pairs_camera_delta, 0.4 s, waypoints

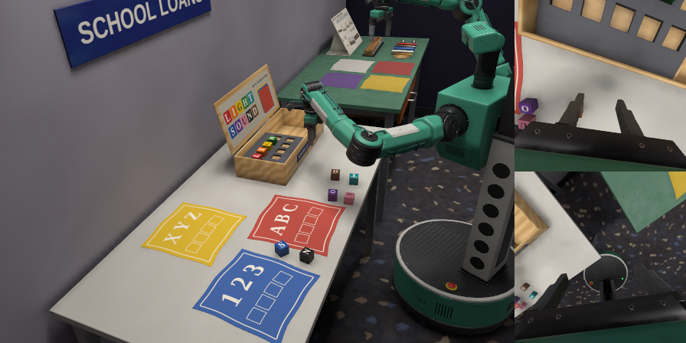R 574 -634 1996, 7 85 52, 77 -37 51, 110. L 227 -136 1768, 6 85 52, 29 -51 81, 54. Base. Camera 961, -7 -85 -52

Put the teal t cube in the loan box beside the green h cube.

R: position x=+0 y=+0 z=+1 rotation rx=+0.0 ry=-0.1 rz=+0.1 | L: position x=+125 y=+53 z=-86 rotation rx=-0.6 ry=-4.8 rz=-3.1 | base forward=+0 left=+0 turn_left=+0.0
